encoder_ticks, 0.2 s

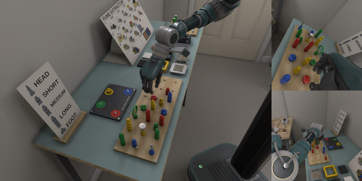R joints -24 45 3 119 48 -53 -11, 379 -268 900, 0 -1 -100, 90 44 -1, 29, tips 15 25 125, 23 68 125, 6 69 126, -10 41 66, -22 39 60. Torso joints 840. Base. Camera 639 293 1487, -22 -69 -69, -93 36 -7
1779,2565,2086,3397,2598,1443,1927,29,15,25,125,23,68,125,6,69,126,-10,41,66,-22,39,60,840,0,0,2048

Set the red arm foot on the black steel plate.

1788,2539,2047,3336,2584,1495,1889,28,15,25,125,23,68,125,6,69,126,-10,41,66,-21,39,60,840,0,0,2048
